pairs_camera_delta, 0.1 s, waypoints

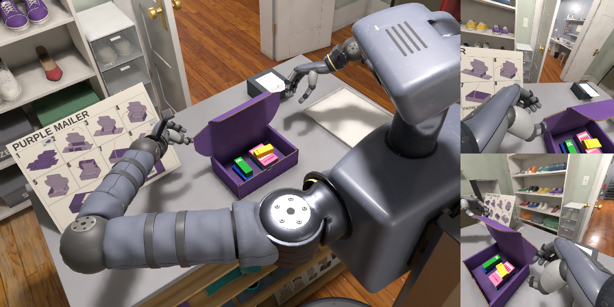R 206 -181 1260, -36 89 27, -81 -44 37, 29, tips 15 25 125, 21 69 126, 4 69 125, -13 69 122, -27 71 109. L -127 -50 1136, 65 11 75, 58 56 -59, 29, tips 15 -25 124, 20 -69 126, 4 -69 126, -12 -69 122, -27 -71 109. Base. Camera 988, -8 -68 -73

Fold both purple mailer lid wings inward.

R: position x=-11 y=-13 z=+1 rotation rx=-5.3 ry=+7.1 rz=+8.4 grip=-1 thumb thumb_x=+0 thumb_y=+0 thumb_z=+0 middle middle_x=+0 middle_y=+0 middle_z=+0 ring ring_x=+0 ring_y=+0 ring_z=+0 little little_x=+0 little_y=+0 little_z=+0 | L: position x=-1 y=-1 z=+1 rotation rx=-0.3 ry=+0.5 rz=-0.2 grip=+1 thumb thumb_x=+0 thumb_y=-1 thumb_z=+0 index index_x=+0 index_y=+0 index_z=-1 ring ring_x=+0 ring_y=+1 ring_z=+0 little little_x=+0 little_y=+0 little_z=+0 | base forward=+0 left=+0 turn_left=+0.0
